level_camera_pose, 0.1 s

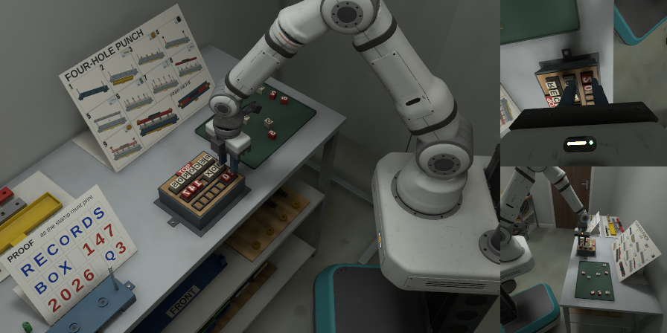R -46 1083 955, -1 100 0, 72 0 -69, 30. Base. Camera 1948, 1 75 66, 100 -1 0
R488771489499600500572500431030 B500500500

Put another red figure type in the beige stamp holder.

R493771501499600500560500420030
